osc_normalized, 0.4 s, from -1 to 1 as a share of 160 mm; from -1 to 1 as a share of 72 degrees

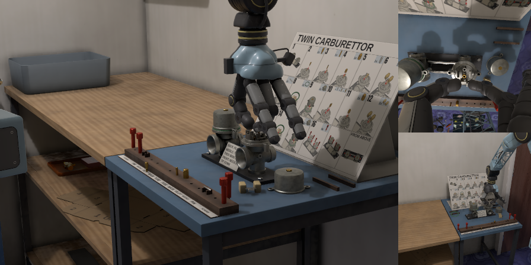R 736 39 905, 0 0 -100, -19 -98 0, 13, tips 0 -19 158, 30 123 158, 0 17 160, -30 123 159. Base. Camera -172 -953 1232, 59 77 -24, 79 -62 -3

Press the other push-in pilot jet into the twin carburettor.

[0.003, 0.000, 0.057, 0.000, 0.000, 0.000, 0.82, 0.000, 0.000, 0.000, 0.000, 0.006, -0.002, 0.000, 0.000, 0.000, 0.000, 0.006, -0.006, 0.000, 0.000, 0.000]
